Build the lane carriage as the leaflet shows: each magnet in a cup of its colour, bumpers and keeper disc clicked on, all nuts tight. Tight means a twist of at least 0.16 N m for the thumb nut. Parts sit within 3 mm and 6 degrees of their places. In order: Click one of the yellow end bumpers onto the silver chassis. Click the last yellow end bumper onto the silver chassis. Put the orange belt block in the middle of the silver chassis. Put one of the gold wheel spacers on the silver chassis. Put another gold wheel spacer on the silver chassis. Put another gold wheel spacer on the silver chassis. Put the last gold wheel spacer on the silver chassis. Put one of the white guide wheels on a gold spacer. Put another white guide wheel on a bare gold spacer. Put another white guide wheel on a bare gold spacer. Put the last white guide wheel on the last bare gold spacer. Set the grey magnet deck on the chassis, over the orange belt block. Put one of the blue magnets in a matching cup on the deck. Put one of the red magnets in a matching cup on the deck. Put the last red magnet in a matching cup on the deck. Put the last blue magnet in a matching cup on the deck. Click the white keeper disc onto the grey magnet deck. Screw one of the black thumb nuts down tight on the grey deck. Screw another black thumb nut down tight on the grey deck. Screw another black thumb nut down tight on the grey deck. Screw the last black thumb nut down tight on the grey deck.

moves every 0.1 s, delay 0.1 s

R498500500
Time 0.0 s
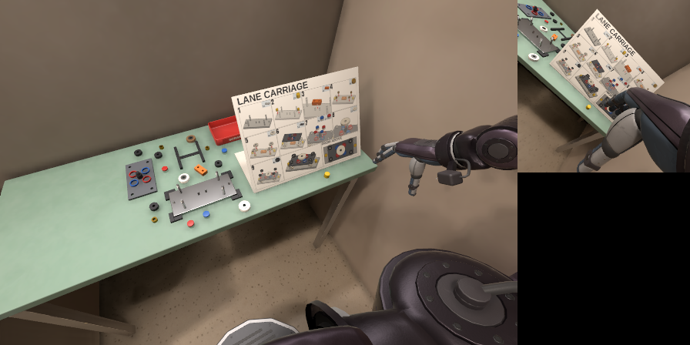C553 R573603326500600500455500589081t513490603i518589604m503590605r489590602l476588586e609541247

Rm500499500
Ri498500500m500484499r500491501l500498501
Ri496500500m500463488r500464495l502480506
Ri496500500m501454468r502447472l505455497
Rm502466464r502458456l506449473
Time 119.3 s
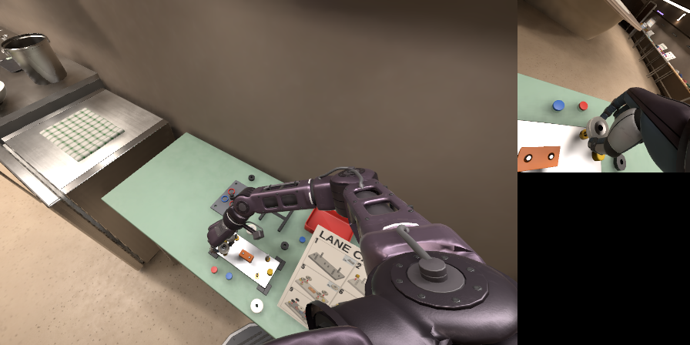C553 R472677312500600500411500455018t513517604i514559605m505537553r491536547l482535543e547600311

R499506499
R500505499
R500505499
R499505499
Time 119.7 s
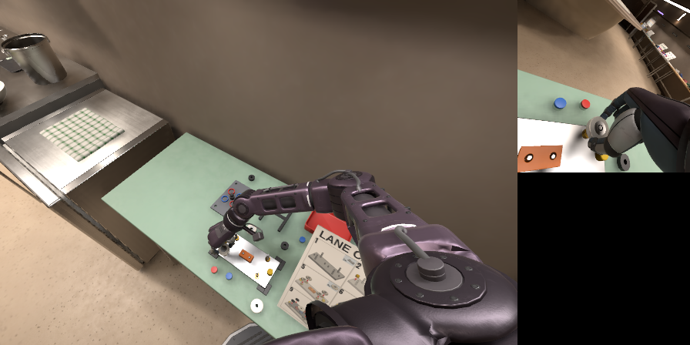C553 R471679312500600500411500455018t513517604i514559605m505537553r491536547l482535543e546602310

R499506499t503514497i501487497
R499506499
R500506499
R500505499
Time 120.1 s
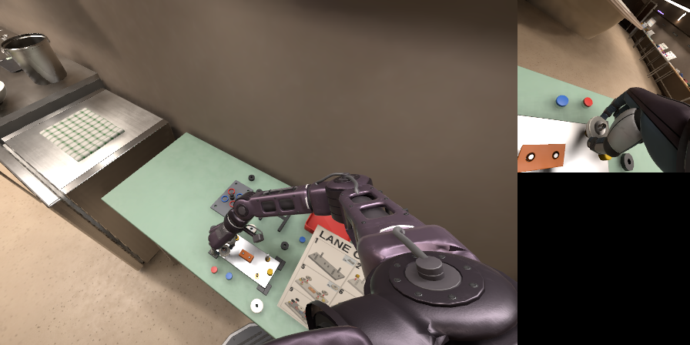C553 R471681312500600500411500455018t514517605i513559605m505537553r491536547l482535543e545603310

R500505499
R499506499
R499505499
Rt499514497
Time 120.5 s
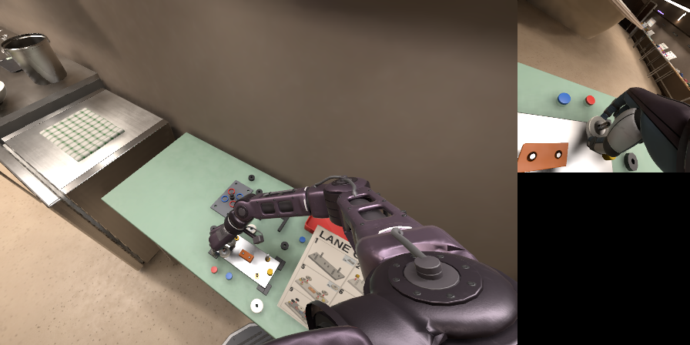C553 R471684312500600500411500455018t515518604i513559605m505537553r491536547l482535543e544604309

hold
hold
R500501499500499500500t501507499i501493499
Rt501500500i500499500
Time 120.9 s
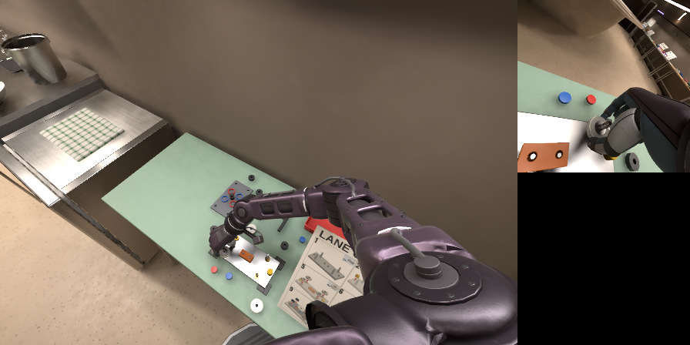C553 R471684312500600500411500455018t513518604i513559605m505537553r491536547l482535543e544605309

R499500499500499500500t501498500i500502500
R499499499t501496500i500504500
R499497500t500491500i500509500m500499502r500500501l500500501
R500494500t499493500m500500505r500499504l501498502
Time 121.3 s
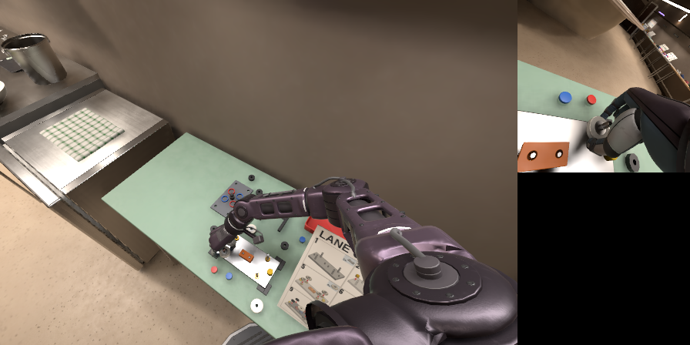C553 R471684312500600500411500454022t514515605i513562605m505537553r491536547l482535543e544605308

R500483499500501500500t499496500m500500506r500499503l500498504
R501472500500502500500m500500505r500499505l500499503
R508462508500506500500t499500500m500500505
R517459517500510500500r500499504l501500501e529473511
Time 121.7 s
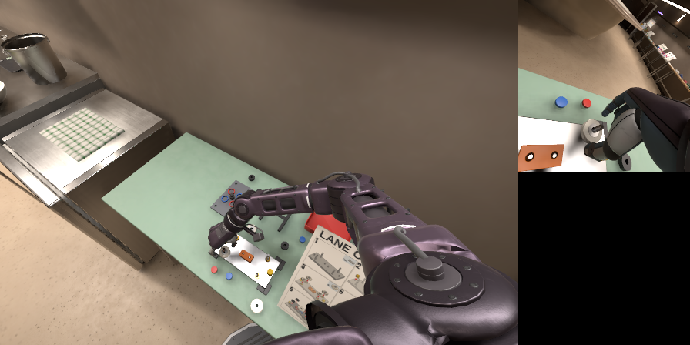C553 R472676312500600500410500456032t513509605i513570605m505537559r491535552l482533547e549599312

R528470528500514500500m500500502l501500501e532475506
R536486536500516500500l500500501
R539504539499516500500l500500501
R536517536500515500500l500500501
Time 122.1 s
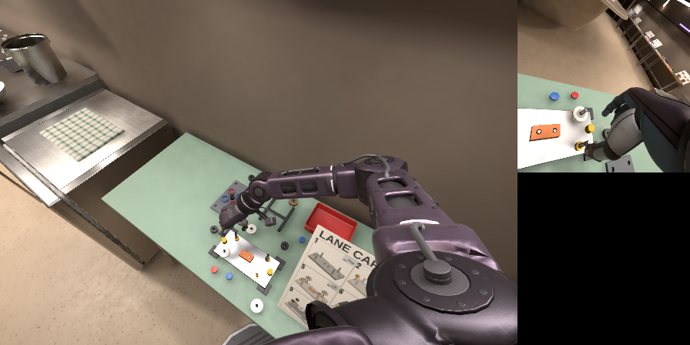C553 R484666325500600500403500474032t513509605i513570605m505537562r491534555l482533548e561592312

R524533524500512500500l501500501
R511543511500507500500l500500501
R502542502l500500501
R499534499501501499500l500500501
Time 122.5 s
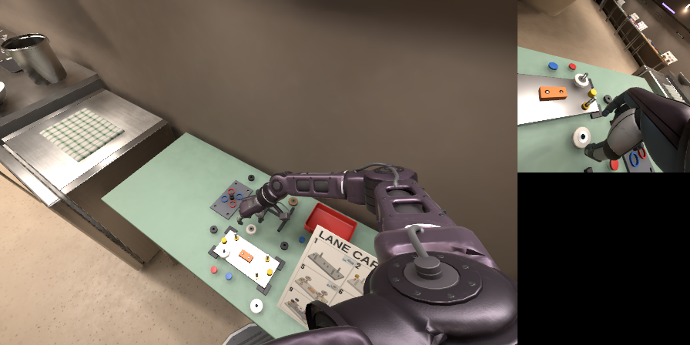C553 R492677333499600499401499487032t513509605i513570605m505537562r491534555l482533549e560597309

R499524499
R499517499
R499509499
hold
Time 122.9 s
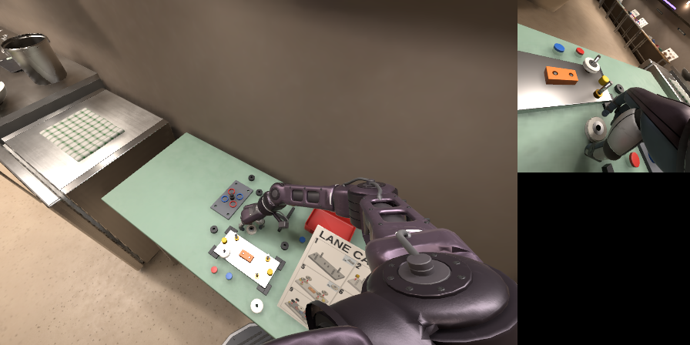C553 R492689334500600500401500488032t513509605i513570605m505537562r491534555l482533550e555604306

hold
hold
R500499499500499500500t500505500i500495500
hold
R500500499500499500500t500505500i500495500
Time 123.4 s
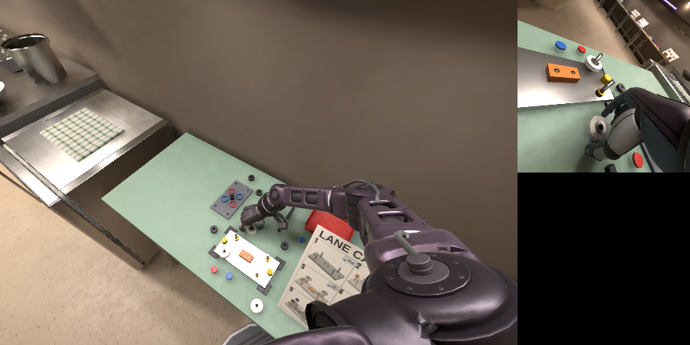C553 R492689333500600500401500487027t513512605i513566606m505537562r491534555l482533550e554605305

R499500499t500504500i500495500
Rt500504500i500495500
Rt500504500i500494500
Rt500504500i500494500
Rt500503499i500497499
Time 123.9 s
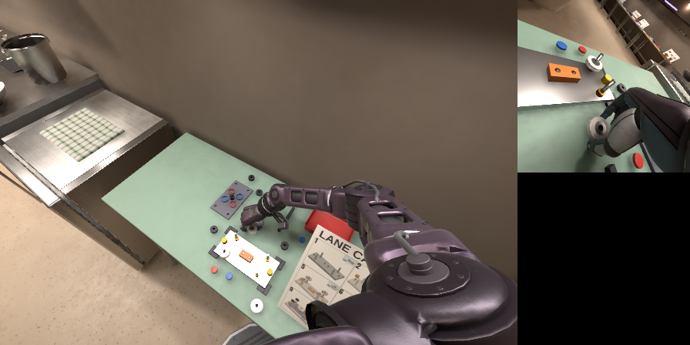C553 R492689333500600500401500487020t513516605i513560606m505537562r491534555l482533550e554605305

Rt500508498i501492498m500500499r500500499l501500499
R500497499t501513497i502488497m500500497r500500497l501500498
R500485499t501514497i502487497
R499470499t501514497i501486496m500500497l501500498e516479511
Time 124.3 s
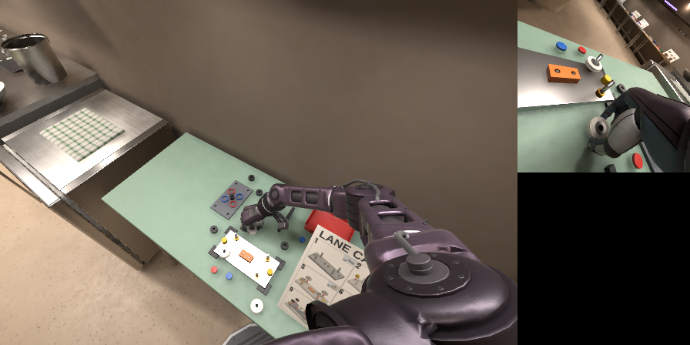C553 R492689333500600500401500487018t513517604i513559605m505537560r491534554l482533548e554605305

R499459499500498500500m500500497r500500498l501500498e520472513
R499456498500495500500r500500498e518473512
R496462496500489500500i502487497m500500497r500500498l500500498
R493472494499484500500
